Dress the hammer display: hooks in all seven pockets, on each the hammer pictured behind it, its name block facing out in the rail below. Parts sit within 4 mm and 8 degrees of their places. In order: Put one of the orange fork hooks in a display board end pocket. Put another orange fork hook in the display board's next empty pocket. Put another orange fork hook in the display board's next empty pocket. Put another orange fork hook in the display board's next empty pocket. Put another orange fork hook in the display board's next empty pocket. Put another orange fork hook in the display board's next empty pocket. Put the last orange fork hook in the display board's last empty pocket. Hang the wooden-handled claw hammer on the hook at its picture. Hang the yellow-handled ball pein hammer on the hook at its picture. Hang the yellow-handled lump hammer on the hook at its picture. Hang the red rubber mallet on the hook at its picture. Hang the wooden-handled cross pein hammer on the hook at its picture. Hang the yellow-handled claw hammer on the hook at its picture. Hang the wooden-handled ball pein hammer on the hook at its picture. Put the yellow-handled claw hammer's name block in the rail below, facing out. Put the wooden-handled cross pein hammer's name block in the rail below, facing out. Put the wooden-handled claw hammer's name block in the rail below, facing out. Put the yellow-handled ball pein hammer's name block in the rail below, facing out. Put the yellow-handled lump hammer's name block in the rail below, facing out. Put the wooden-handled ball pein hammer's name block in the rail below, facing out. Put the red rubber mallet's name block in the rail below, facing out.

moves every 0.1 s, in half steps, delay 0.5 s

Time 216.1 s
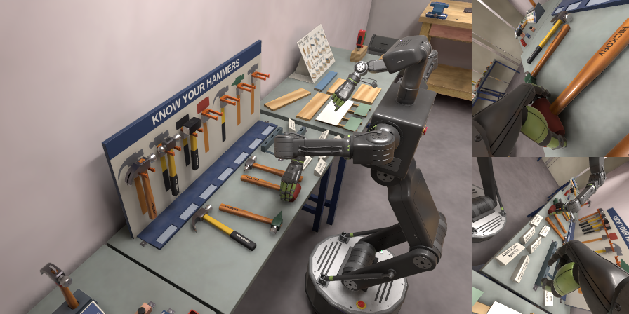C539 R629748658471594519446500416017t515525624i516569625m506544575r490540566l479539560e720681648 L556792547512599489563501577089t516504624i521400625m504399625r487398622l472399604e542703514

Li500504500r500505500
Li500505500m500499500r500499500
Li500505500r500499500
Lt499499501i500505500
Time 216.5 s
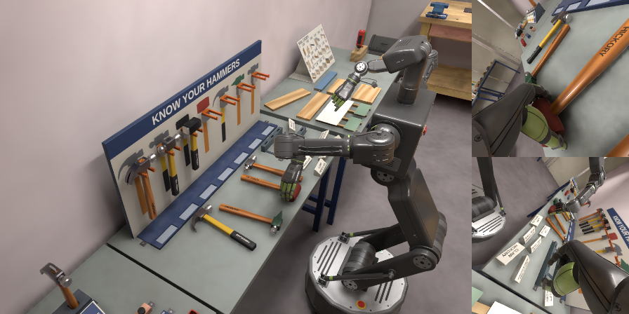C539 R629748658471594519446500416017t515525624i516569625m506544575r490540566l479539560e720681648 L556792547512599489563501577089t515509624i521407626m504401626r487403622l472397603e542703514

Li500505500
Li500505500
Lt500497501m500499500
Lt500498501i500505500
hold
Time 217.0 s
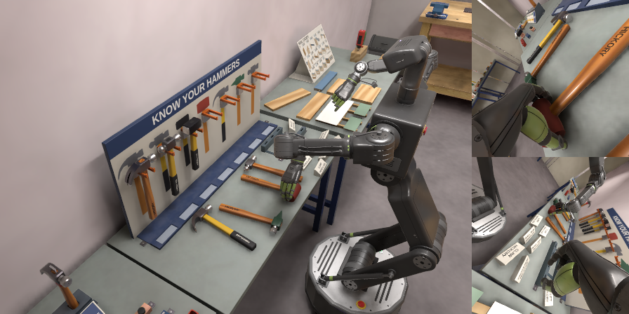C539 R629748658471594519446500416017t515525624i516569625m506544575r490540566l479539560e720681648 L556792547512599489563501577086t516508624i521413625m504400626r487404621l472395602e542703514

Lt500499500m500499499
Lt500495502i499502500m500500499
Lt500483503i499508499m500504500r501503501l500501500
Lt501470504i499514499m500508501r501505501l500501501
Lt501467503i499516498m500508501
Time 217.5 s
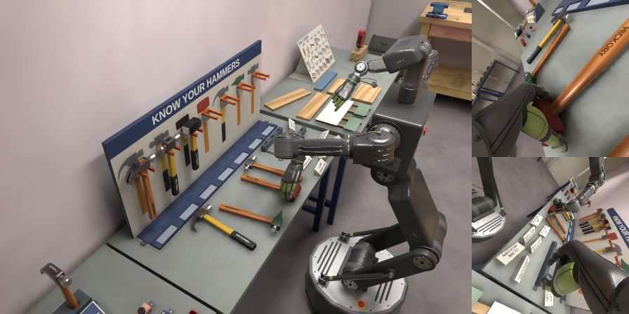C539 R629748658471594519446500416017t515525624i516569625m506544575r490540566l479539560e720681648 L556792547512599489563501577088t515511623i522415625m504399626r487403621l472395602e542703514

Lt501469502i499518498m500512500
Lt500471501m501514500r501507501
hold
Lt499473500
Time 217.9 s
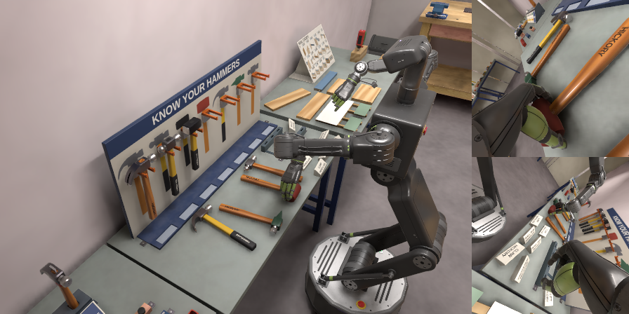C539 R629748658471594519446500416017t515525624i516569625m506544575r490540566l479539560e720681648 L556792547512599489564501577079t515503625i521418625m504400625r487403622l472396602e542703514

hold
L500492496
L501472497
L500448500e494466497
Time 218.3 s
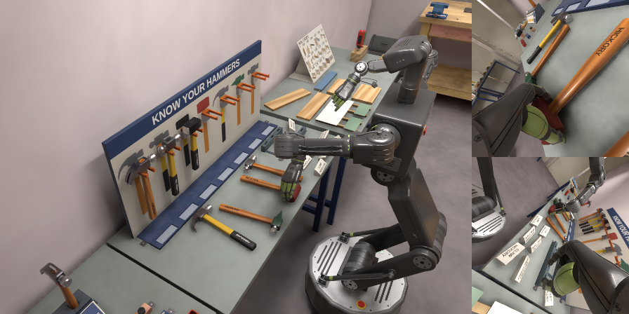C539 R629748658471594519446500416017t515525624i516569625m506544575r490540566l479539560e720681648 L556791547512599489564501577074t516499626i522421625m503399626r487402622l472397603e542703514

L498432501500504500500e493456495
L496430505499508498500t499474500i499511498m502515500e494456497
L490438507495518496500e496458500
L484446508492526493500e498460505
L480450513492532493500
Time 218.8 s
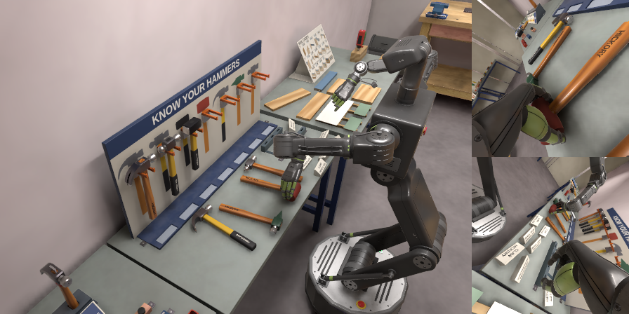C539 R629748658471594519446500416017t515525624i516569625m506544575r490540566l479539560e720680648 L556787547512599489563501577072t515499626i522424625m503399626r487402622l472397603e541700513

L476452515491536491500
L473450518489536492500
L473454517489536492500
L475456517489536492500
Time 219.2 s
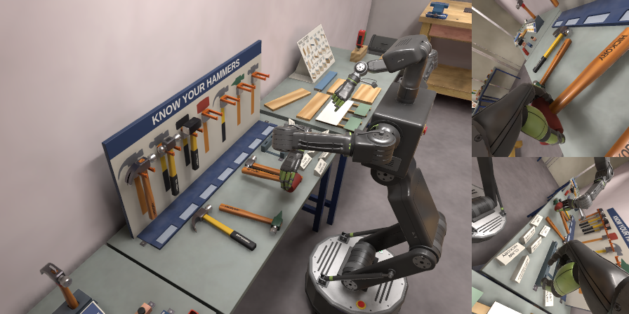C539 R629748658471594519446500416017t515525624i516569625m506544575r490540566l479539560e720681647 L554774548514598484573501569072t514499626i522425625m503399626r487402622l472397603e540691513

L474456516488536495500
L474458516488534495500t501474500i498509498
L474460516487534496500e507470514
L476462515487536498500e507466510
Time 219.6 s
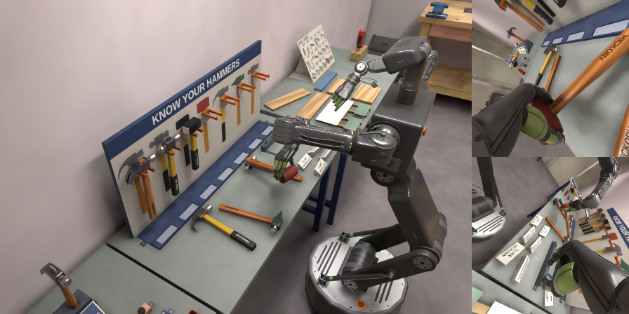C539 R629748658471594519446500416017t515525624i516569625m506544575r490540566l479539560e720681647 L548764552515595472588500547072t514499626i522425625m504399626r487402622l472397603e541683514

L476462515487536498500e508472512
L478464514486536498500e507474505
L476462515486536498500e508472507
L478464514487534500500e508474507
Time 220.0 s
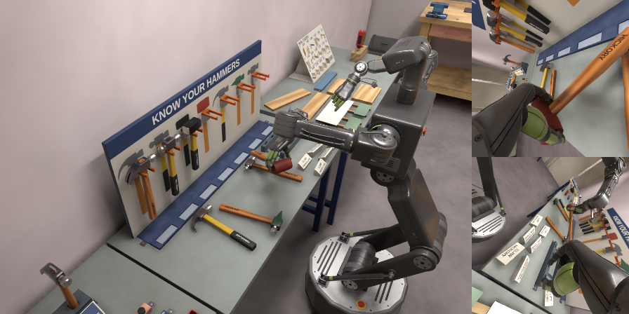C539 R629748658471594519446500416017t515525624i516569625m506544575r490540566l479539560e720681647 L542756555510591459597499523072t514499626i522424625m504399626r487402622l472397603e542677515

L478464514485534501500e508476507
L480466513485534501500e509474504
L479466511486536503500
L480466510486536503500
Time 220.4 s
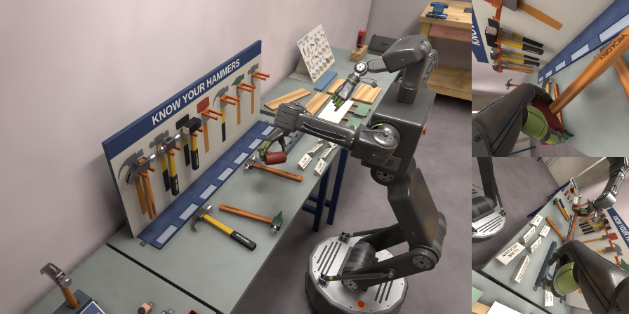C539 R629748658471594519446500416017t515525624i516569625m506544575r490540566l479539560e720680648 L537749558500585447600498496072t515499626i522424625m504399626r487402622l472397603e543671517

L482466509486534503500
L482468509487534505500t502475501
L480470508486534507500
L480470508486534507500
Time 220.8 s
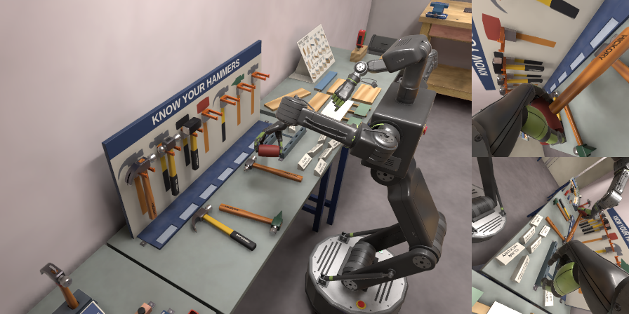C539 R629748658471594519446500416017t515525624i516569625m506544575r490540566l479539560e720680648 L531742561484578440595496470072t515499626i522424625m504399626r487402622l472397603e545665517

L481470507486534507500
L483470507487534509500e507476492
L483470507488534511500t499475500r502508501e508474489
L482470505489534510500
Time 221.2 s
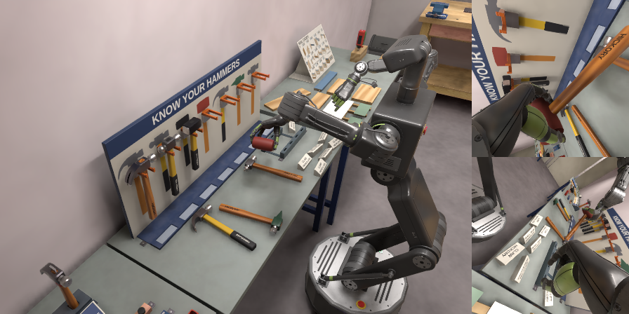C539 R629748658471594519446500416017t515525624i516569625m506544575r490540566l479539560e720680648 L526736564466570437585494447072t516499626i522424625m503399626r487402622l472397603e546661516

L481472503489534510500e494494471
L481472503488534511500e490500467
L481474503489534513500e490504467
L481474503489534514500e486510460
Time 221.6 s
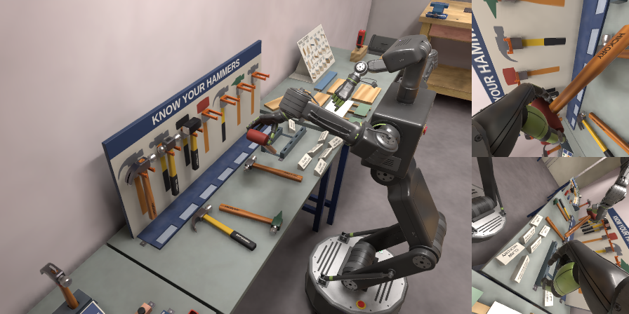C539 R629748658471594519446500416017t515525624i516569625m506544575r490540566l479539560e720680648 L521729566445560442569492428072t516499626i522424625m503399626r487402622l472397603e547656514

L481474503492534515500e486514455
L480474501492534515500e486518451
L480474501492534515500e489510449
L480476501494534514500t498475500m502515499e491512448
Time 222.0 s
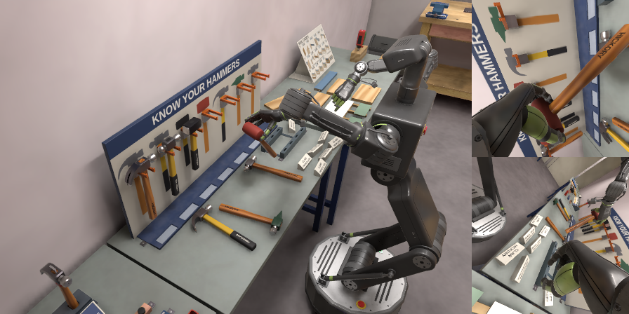C539 R629748658471594519446500416017t515525624i516569625m506544575r490540566l479539560e720680648 L516724568427550453549489413072t516499626i522424625m503399626r487402622l472397603e546655507

L479476499495534516500e491520444
L479478499496534518500e489532440
L479476499498534517500e492532437
L478476498498534517500
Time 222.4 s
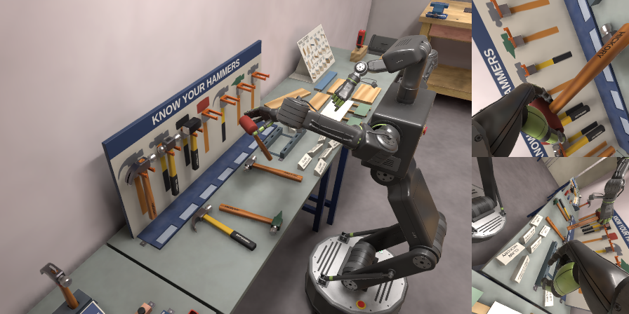C539 R629748658471594519446500416017t515525624i516569625m506544575r490540566l479539560e720680648 L511719570412538471526487404072t516499626i522424625m503399626r487402622l472397603e543658496

L477476499498534519500
L478478500500534518500
L476478501502534517500
L475480499503534519500
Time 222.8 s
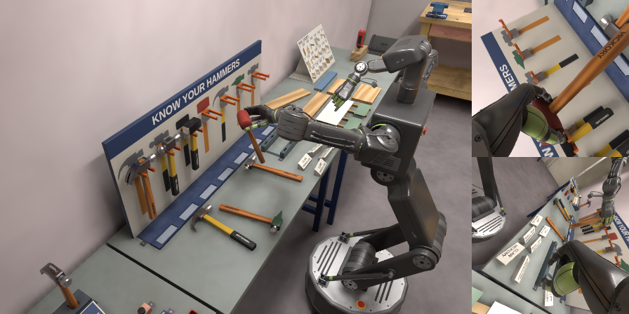C539 R629748658471594519446500416017t515525624i516569625m506544575r490540566l479539560e720680648 L506714572404526494502485401072t515499626i522424625m504399625r487402622l472397603e541663483

L475482499503534519500
L476484501505532518500
L475484504507532517500
L476488506507532517500
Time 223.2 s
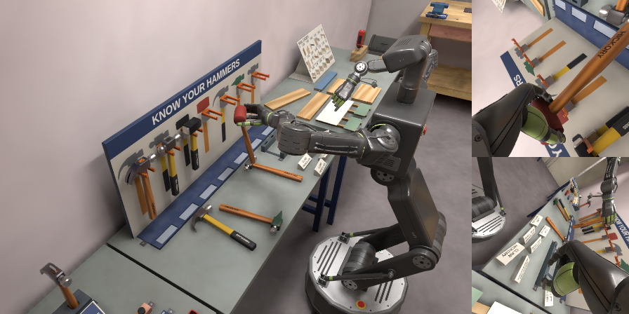C539 R629748658471594519446500416017t515525624i516569625m506544575r490540566l479539560e720680648 L501710574403513519479484404072t515499626i522424625m504399625r487402622l472397603e542667471

L474492507506528515500
L472494510504520512500
L468494512504512507500
L474492511
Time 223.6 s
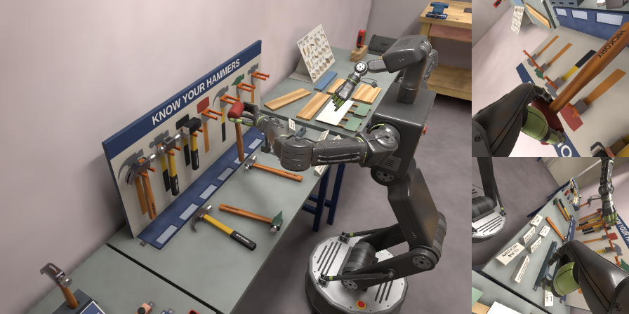C539 R629748658471594519446500416017t515525624i516569625m506544575r490540566l479539560e720680648 L496706576410500543458483411072t515499626i522424625m504399625r487402622l472397603e542677463

L483492507501502502500t498476500i497509499m503516500
L494488505
L499492503
L500492500
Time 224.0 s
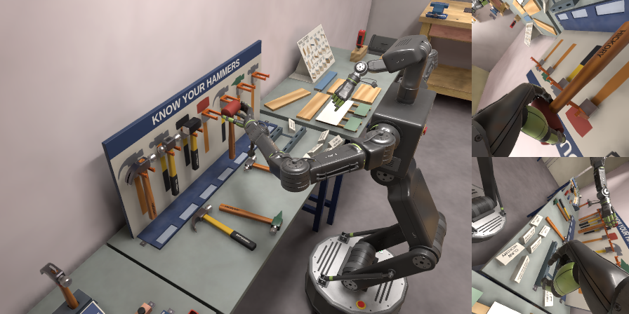C539 R629748658471594519446500416017t515525624i516569625m506544575r490540566l479539560e720680648 L490706579418491557445482418072t515499626i522424625m504399625r487402622l472397603e542695462

hold
hold
hold
hold
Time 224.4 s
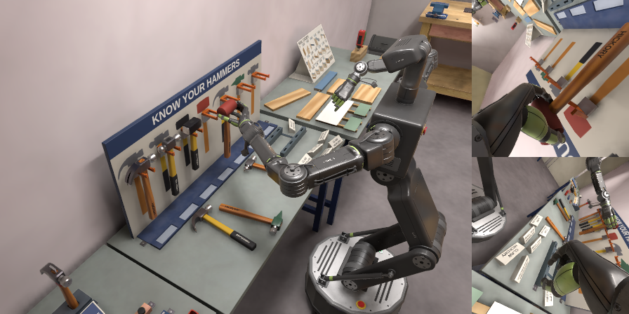C539 R629748658471594519446500416017t515525624i516569625m506544575r490540566l479539560e720680648 L487706581419491558445481419072t515499626i522424625m504399625r487402622l472397603e542699464

hold
L504492498
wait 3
L499496498
L487494505498498496500
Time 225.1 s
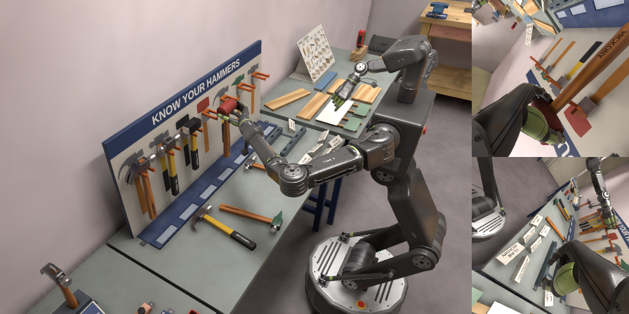C539 R629748658471594519446500416017t515525624i516569625m506544575r490540566l479539560e720680648 L487705581419491558445482419072t515499626i522424625m504399625r487402622l472397603e542699464

L474492511499496494500
L468490517500496496500
L467496519498498496500
L467494519
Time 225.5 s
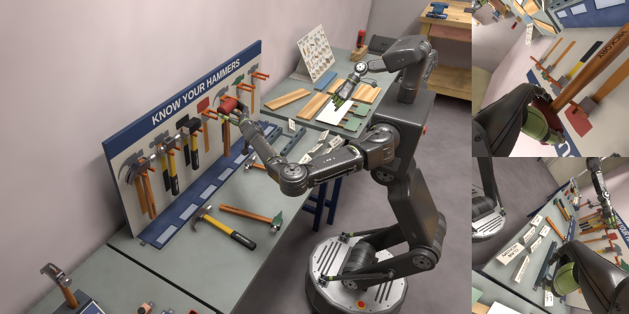C539 R629748658471594519446500416017t515525624i516569625m506544575r490540566l479539560e720680648 L487705581419491557445482419072t515499626i522424625m504399625r487402622l472397603e542699464

L469494518t500476501m502515500
L469496518
L471496517
L477500512
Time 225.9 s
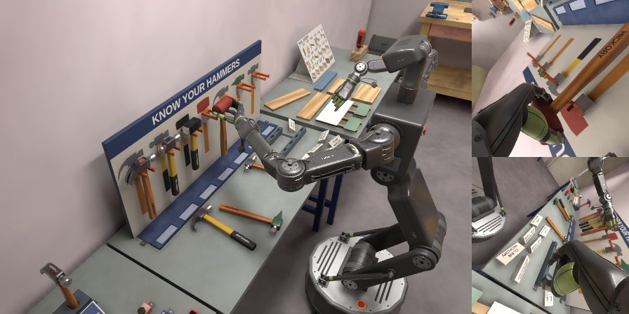C539 R629748658471594519446500416017t515525624i516569625m506544575r490540566l479539560e720680648 L480704585417494556446482418072t515499626i522424625m504399625r487402622l472397603e540698470

L488504506
L496504500
hold
hold
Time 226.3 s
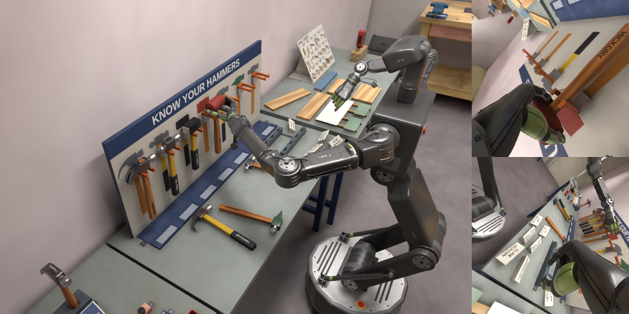C539 R629748658471594519446500416017t515525624i516569625m506544575r490540566l479539560e720680647 L472704589417495556446482418072t515499626i522424625m504399625r487402622l472397603e539702479

hold
hold
hold
hold
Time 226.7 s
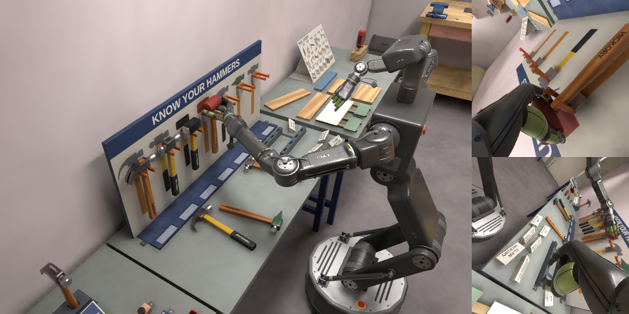C539 R629748658471594519446500416017t515525624i516569625m506544575r490540566l479539560e720680647 L470705591417494556446482418072t515499626i522424625m504399625r487402622l472397603e539704481

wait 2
Lt501476501i500487500r502508501
hold
L501496497t500477501i498487500m502516500
Lt496481500i496487499m502519500r502510501
Lt494482500i495487499
Lt494483500i495487499
L503494496502500499500i495487499
hold
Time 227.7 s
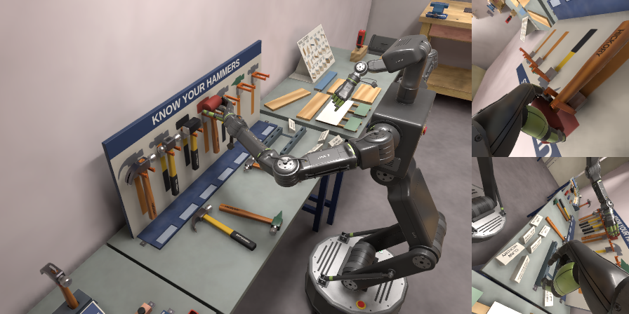C539 R629748658471594519446500416017t515525624i516569625m506544575r490540566l479539560e720680647 L470705590417494556446482418073t518496626i523419626m504397625r487400622l472397603e539704481

hold
L501496497
hold
hold
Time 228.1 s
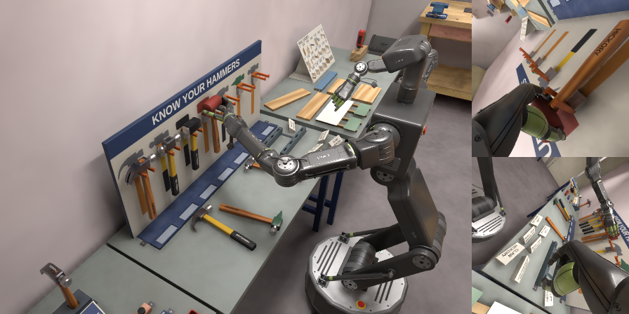C539 R629748658471594519446500416017t515525624i516569625m506544575r490540566l479539560e720680647 L470706591417494556446482418074t517495626i521417626m504396625r487399622l472397603e539704481

L502506499500500504500
L502516499499502507500
L501520497501502506500
L500516496500500504500
L501514497
L500512496i502488499
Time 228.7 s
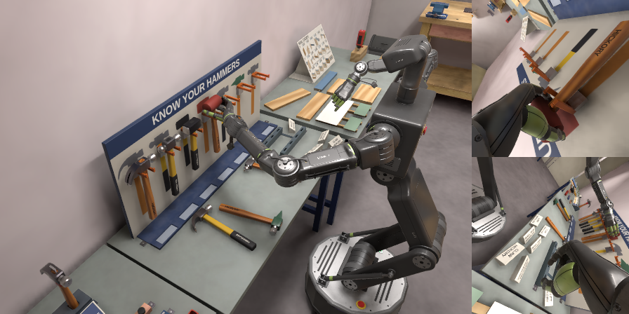C539 R629748658471594519446500416017t515525624i516569625m506544575r490540566l479539560e720680647 L470705590417494556446482418074t517495626i521416626m503396625r487399622l472397603e539705482

L500508496i504487499
L500506496500500500500t497481500i507488498m502519500
Li502496500
Li498501501r502510501
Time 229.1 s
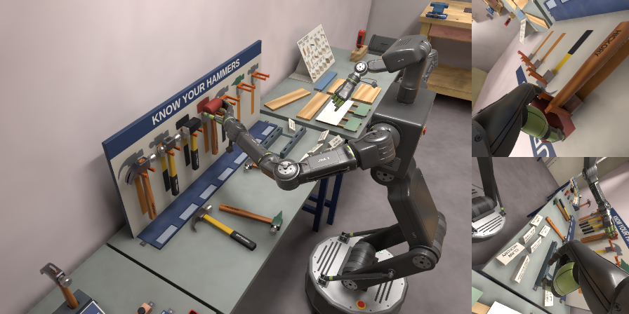C539 R629748658471594519446500416017t515525624i516569625m506544575r490540566l479539560e720680648 L470709591418490556446480418074t516495626i520416626m503396625r487399622l472397603e541710483

Lt498480500i497505501
hold
L500506496t498485500m502514500r502507501
Lt499495500i500498500m501505500r501502500
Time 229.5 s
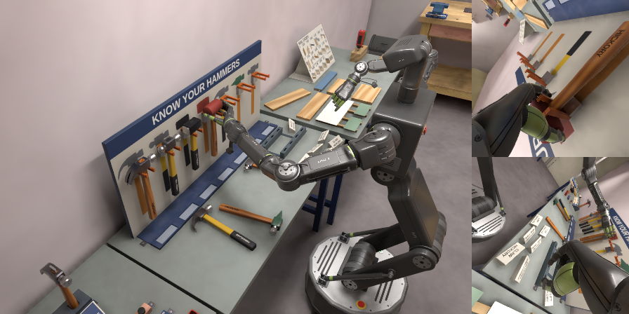C539 R629748658471594519446500416017t515525624i516569625m506544575r490540566l479539560e720680648 L471710591418490556446480418084t516497626i525399624m504397625r487400622l472397603e541712483

L499504494t500501500i501496500m500499500r500499500
Lt500503500m500497500r500497500
L500502496t500505500i500497500r500495500
Lt500510498i499495499m501499500r501495500
L502498495t500509498r500497500l500499500
